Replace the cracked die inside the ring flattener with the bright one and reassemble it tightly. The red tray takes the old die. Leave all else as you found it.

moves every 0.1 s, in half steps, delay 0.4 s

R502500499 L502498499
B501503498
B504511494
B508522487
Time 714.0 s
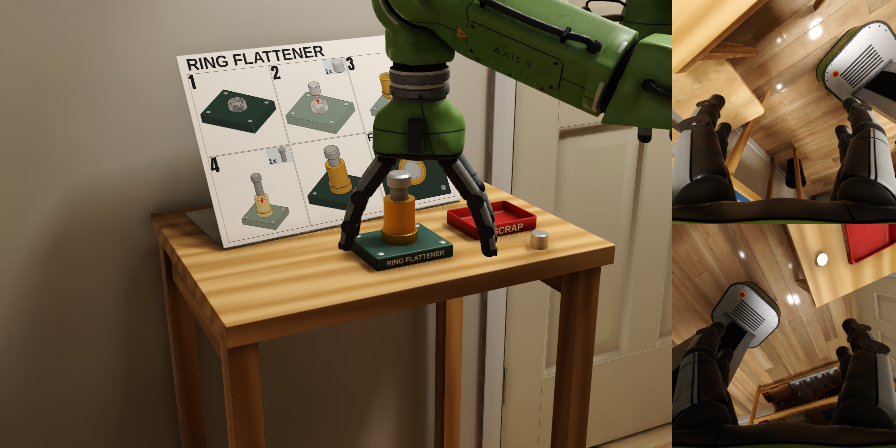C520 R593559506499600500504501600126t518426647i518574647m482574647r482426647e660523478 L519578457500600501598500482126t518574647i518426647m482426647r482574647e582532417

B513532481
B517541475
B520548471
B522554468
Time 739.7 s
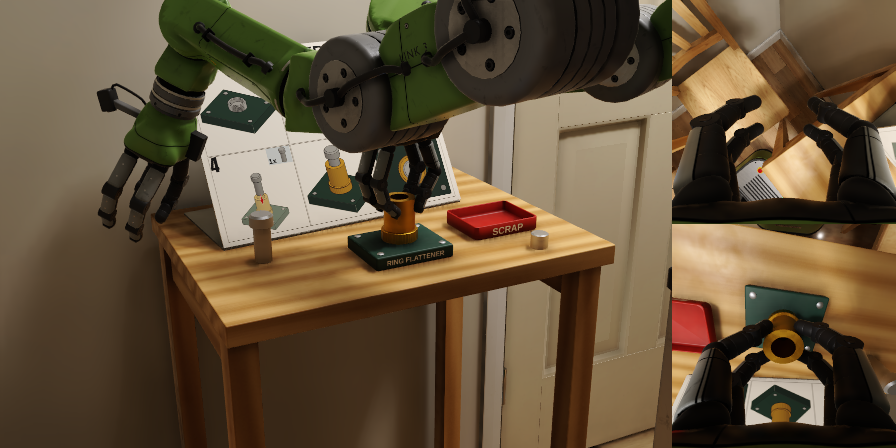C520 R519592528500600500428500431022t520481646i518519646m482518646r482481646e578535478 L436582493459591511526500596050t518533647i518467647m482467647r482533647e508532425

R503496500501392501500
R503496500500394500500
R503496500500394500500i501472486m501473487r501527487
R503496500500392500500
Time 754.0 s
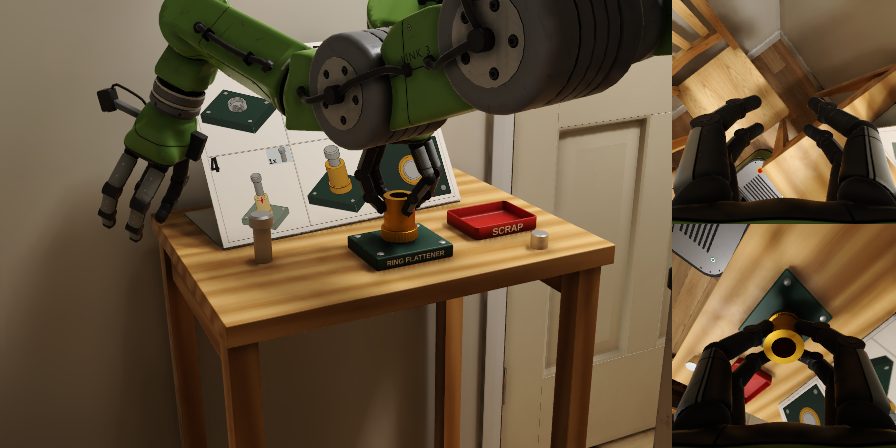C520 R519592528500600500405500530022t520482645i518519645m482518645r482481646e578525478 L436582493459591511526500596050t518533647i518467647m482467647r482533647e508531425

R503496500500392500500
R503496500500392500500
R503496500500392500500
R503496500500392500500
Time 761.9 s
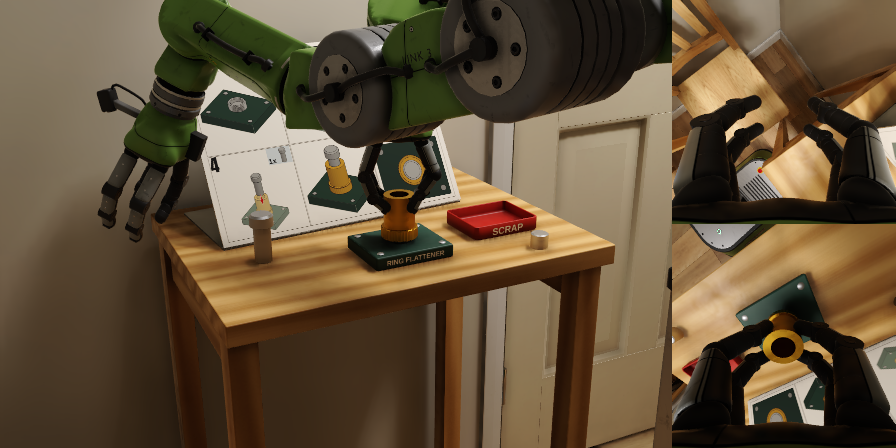C520 R519591528500600500401500487021t520481645i518518645m482518645r482480646e578528478 L435582493459591511526501596050t518533647i518467647m482467647r482533647e508531425

R503490500501400501500
R501492499500438500500
hold
hold
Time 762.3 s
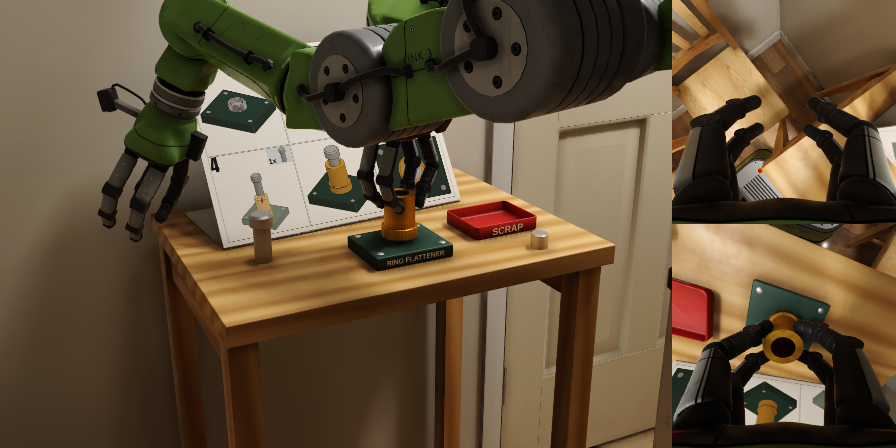C520 R519590528500600500440500420021t520481645i518518645m482518645r482480646e578530478 L436582493459591511526500596050t518533647i518467647m482467647r482533647e508531425

hold
R503488500e499484501 Le499488501
R503480500e499482501
R501470499
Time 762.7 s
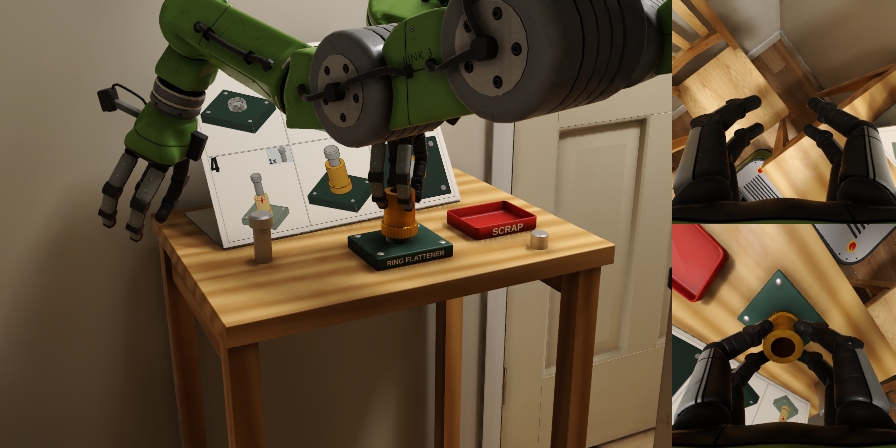C520 R519590528500600499464499407021t520481645i518518645m482518645r482480646e578531478 L436582493459591511526501596050t518533647i518467647m482467647r482533647e508531425

R500468494500498500500
R482462481501492501500
R465474462500488500500 L501496499
R445500444500484500500
R435526435500480500500i501468484m501469485r501532484
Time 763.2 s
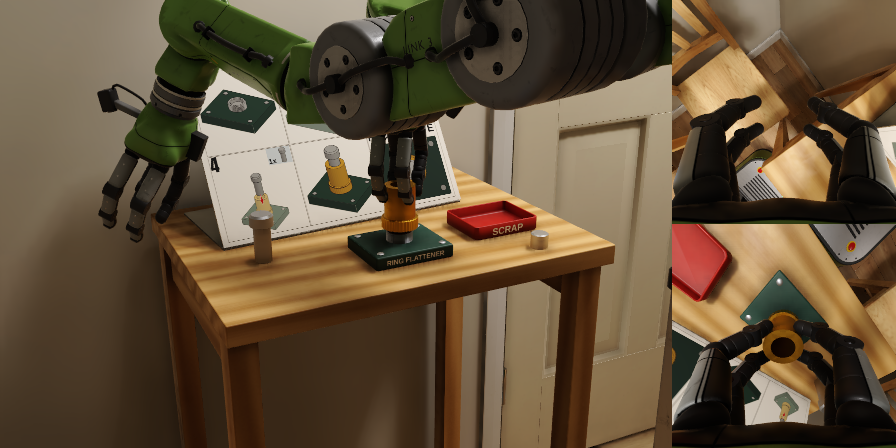C520 R519586528500600499464499407021t520481645i518518645m482518645r482480646e578528478 L436582493459591511526501596050t518533647i518467647m482467647r482533647e508529425

R432540432500478500500i501468484m501469485r501532484
R438542437500480500500i501468484m501469485r501532484
R460542458501486501500t498521490i501469484m501469484r501532483
R482538478500494503500i501469484m501469484r501532483
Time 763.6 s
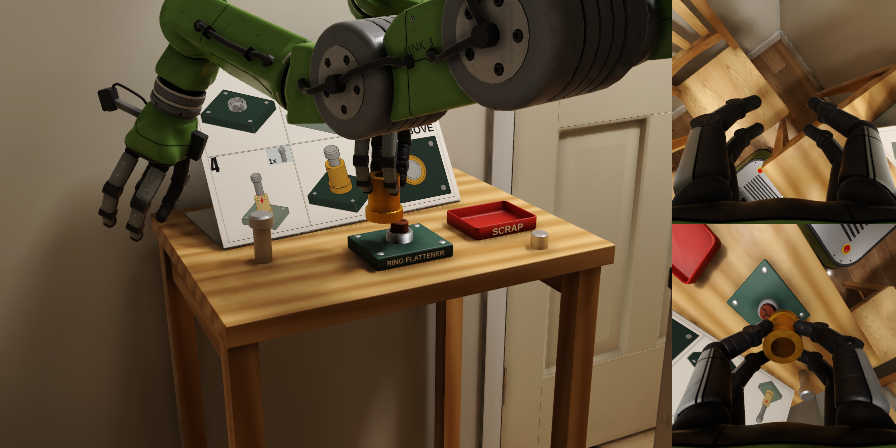C520 R509584519500600500474500403021t520481645i518518645m482518645r482480646e572527475 L436582493459591511526501596050t518533647i518467647m482467647r482533647e508529425

R497528492i501469484m501469484r501532483
R503516500i501468484m501469484r501532484
R503504500i501468484m501469484r501532484
Ri501468484m501469484r501532484
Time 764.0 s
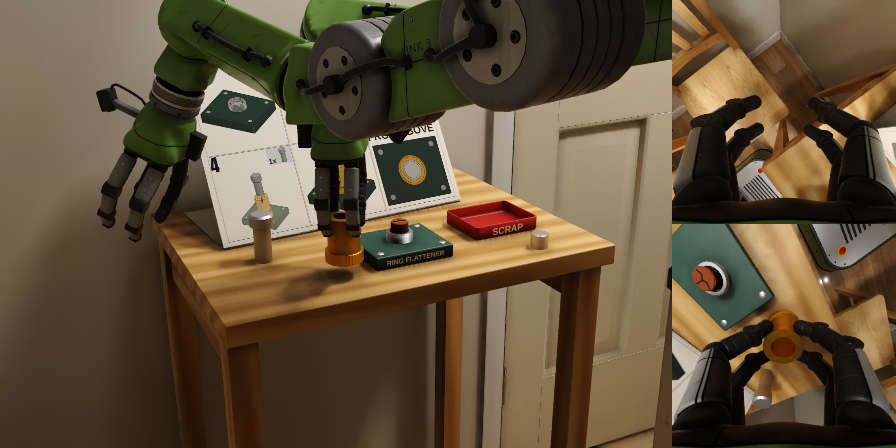C520 R498594508501600500486500401021t519481645i518518645m482518645r482480646e566529472 L435582493459591511526500596050t518533647i518467647m482467647r482533647e508529425

R503500500500498500500i501468484m501469484r501532484
Ri501468484m501469484r501532484
Ri502468484m502469485r502532484
R503502500t499516493i501475489m501476489r501525489
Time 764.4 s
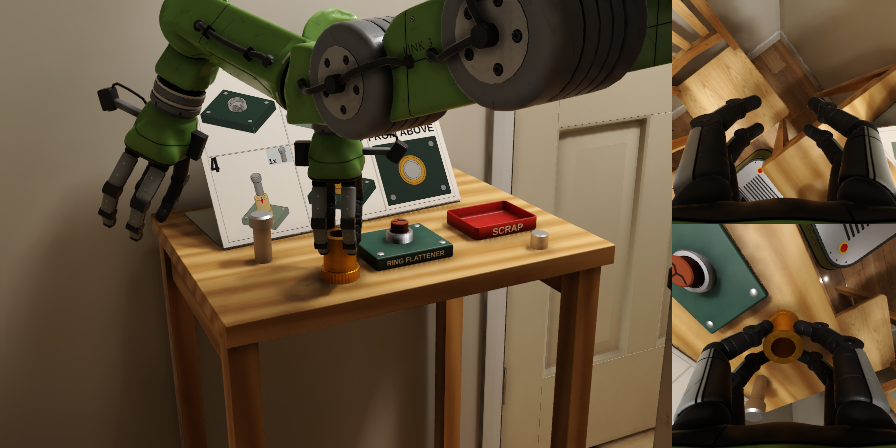C520 R497598507500600500486500401021t519481645i518518645m482518645r482480646e566529472 L436582493459591511526500596050t518533647i518467647m482467647r482533647e508529425

Rt500505498i500491497m500491497r500509497
R503500500t500499500i500500501m500501500r500499500 L503498500
R503498500t500499500i500501500r500499500
Rt499498500i500501500m500501500r500499500
Rt499498500i500501499m500502500r500499500
R504496498t499494500i500506500m500507500r500495500
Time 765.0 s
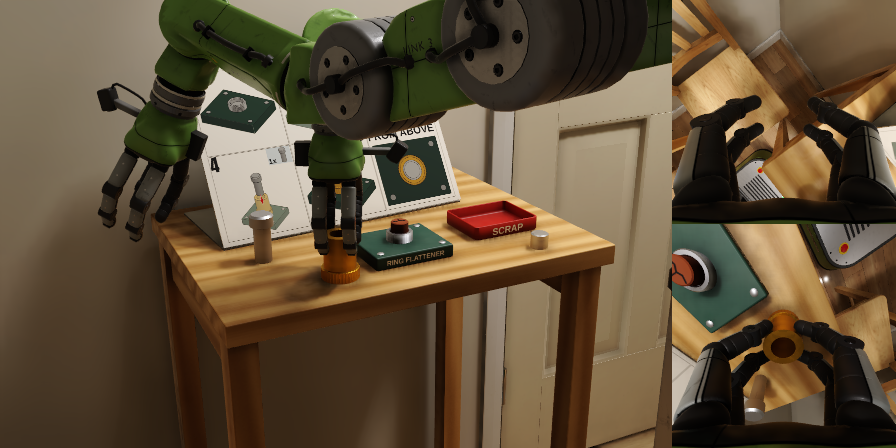C520 R497598507500600500487500401025t520480645i518520646m482520646r482478646e566529472 L436582493459591511526500596050t518533647i518467647m482467647r482533647e508529425

R504476498500502500500t499491500i500509500m500511500r500491500
R503454500501508501500t500492500i500510500m500510500r500491500
R509448508502534504500t500496501i500505501m500505501r500495501
R515456516502566507500
R518474522502584510500r500501501
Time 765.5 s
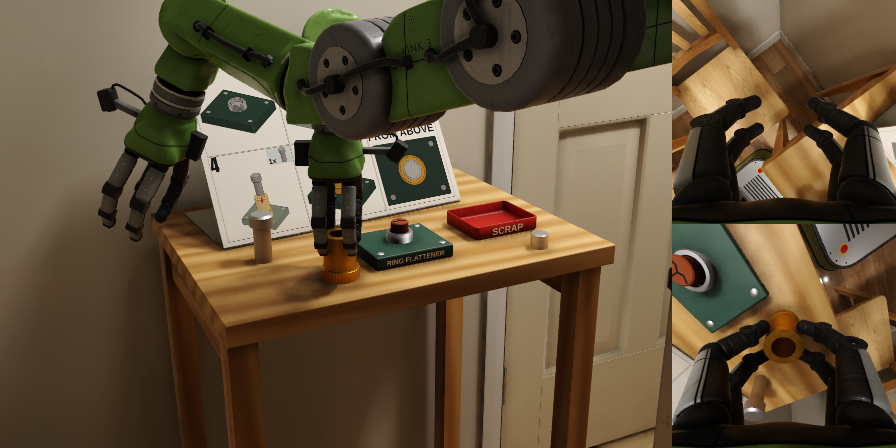C520 R498597507500600500487500401030t519477646i518523646m482522646r482476646e566529472 L436582493459591511526500596050t518533647i518467647m482467647r482533647e508529425

R519494523502590510500m500499500r500501500
R521502522500592511500
R521502522499592513500
R519500520499592516500
